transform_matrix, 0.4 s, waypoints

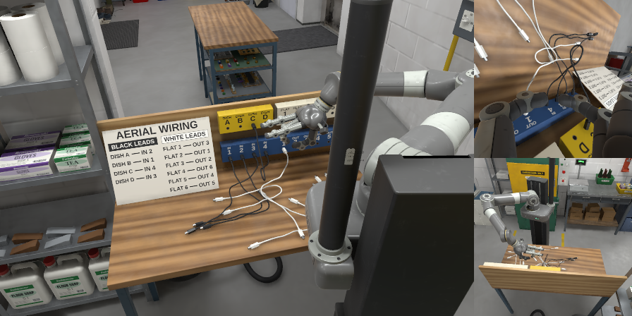R 540 191 191, -10 57 -81, -23 78 58, 17, tips 0 -21 158, 30 123 158, 0 19 160, -30 125 157. Base. Camera -558 301 944, 80 7 -59, 5 -100 -4
matrix: -0.968 -0.230 -0.100 0.540 -0.245 0.781 0.574 0.191 -0.054 0.580 -0.812 0.191; gripper: 0.017; thumb: 0.000 -0.021 0.158; index: 0.030 0.123 0.158; middle: 0.000 0.019 0.160; ring: -0.030 0.125 0.157
base: 0.000 0.000 0.000

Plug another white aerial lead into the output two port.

matrix: -0.936 -0.349 -0.040 0.497 -0.351 0.921 0.171 0.095 -0.023 0.174 -0.984 0.128; thumb: 0.000 -0.022 0.159; index: 0.030 0.125 0.157; middle: 0.000 0.020 0.160
